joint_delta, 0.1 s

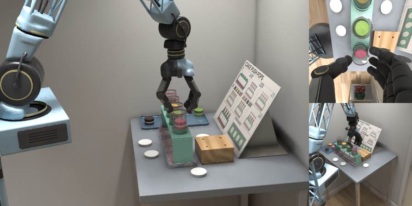R joints 14 22 20 124 -14 34 32, 587 21 218, 3 -1 -100, 96 -27 3, 44, tips 0 -34 176, 30 31 178, 0 33 179, -30 31 178. Torso joints 620. Base. Camera -34 -1367 761, 34 88 -33, 93 -37 -4

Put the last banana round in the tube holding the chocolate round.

R501498501500501502499503t500498499i500504500m500501499r500503500 B500500500
